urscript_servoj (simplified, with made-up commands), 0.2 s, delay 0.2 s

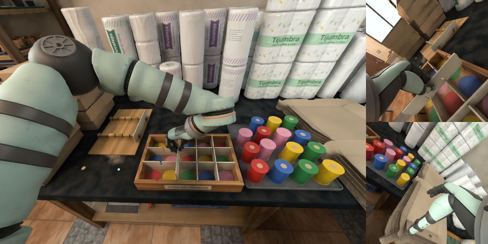R joints -34 83 77 126 126 -100 55, 350 -438 207, -1 0 -100, 100 0 -1, 81, tips 13 -10 103, 18 89 104, 3 90 105. L joints 125 39 -106 101 -119 129 -53, 464 123 88, 2 6 -100, 10 -99 -6, 0, tips 13 -32 105, 18 -45 106, 3 -44 105. Torso joints 174. Base. Head 14 29. Camera 195 20 448, 73 21 -65, 24 -97 -5
right: servoj([-0.5893, 1.4401, 1.3476, 2.1974, 2.1916, -1.7477, 0.9557])
right: rq_move(0)
right: set_thumb([0.013, -0.010, 0.103])
right: set_index([0.018, 0.089, 0.104])
right: set_middle([0.003, 0.090, 0.105])
left: servoj([2.1819, 0.6737, -1.8508, 1.7628, -2.0707, 2.2517, -0.9174])
left: rq_move(255)
left: set_thumb([0.013, -0.032, 0.105])
left: set_index([0.018, -0.045, 0.106])
left: set_middle([0.003, -0.044, 0.105])
set_torso([0.174])
set_base([0.000, 0.000, 0.0000])
set_head([0.2460, 0.5019])

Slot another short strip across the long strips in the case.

right: servoj([-0.5893, 1.4409, 1.3472, 2.1970, 2.1914, -1.7474, 0.9560])
left: servoj([2.1722, 0.6685, -1.8516, 1.7593, -2.0736, 2.2451, -0.9104])
left: set_thumb([0.014, -0.037, 0.103])
left: set_index([0.018, -0.042, 0.105])
left: set_middle([0.003, -0.041, 0.104])
set_base([0.000, 0.000, -0.0004])
